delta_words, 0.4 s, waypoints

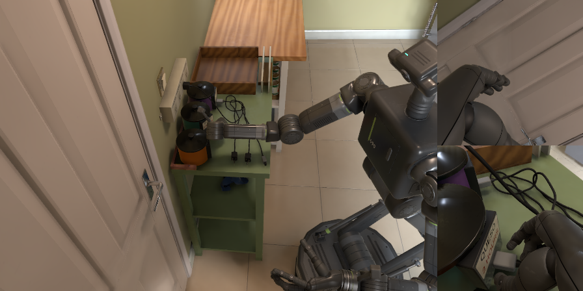R -118 1165 1179, -47 79 39, 69 5 72, 21, tips 15 22 124, 15 73 126, 7 43 71, -10 40 62, -22 40 56. L 123 916 426, -69 -16 70, 71 2 70, 96, tips 15 12 123, 21 -106 124, 4 -106 125, -13 -107 122, -28 -104 102. Base. Camera 2056, -5 73 68, 100 7 0

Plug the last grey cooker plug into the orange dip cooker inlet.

R right 13 up 20 near 9 ccw 10 tipleft 1 open 3t501498500i500500500m499501503r500500504l501499503 L right 0 tipaway 0 B500500500
